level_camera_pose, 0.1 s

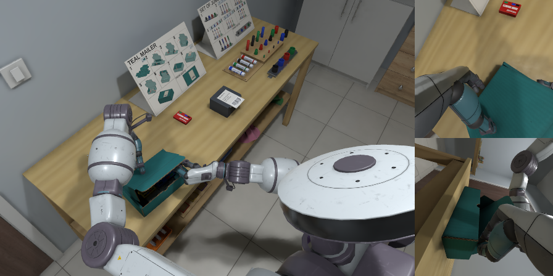R -97 1039 678, -73 24 64, -68 -29 -67, 3, tips 21 35 153, 27 55 152, 4 63 154. L -244 1036 668, 28 73 -62, 31 -68 -67, 94, tips 21 -1 154, 30 -116 156, 6 -115 155. Base. Camera 1920, 2 79 62, 100 -2 0
R476760420427524564432471433003t500500500i500500500m500500500 L439759417528573438531432433094t500500500i500500500m500500500 B500500500

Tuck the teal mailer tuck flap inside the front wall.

R479759418427524564432470433016t502495500i498516501m501509499 L439759417528573438531432433062t501477500i499513500m500506500
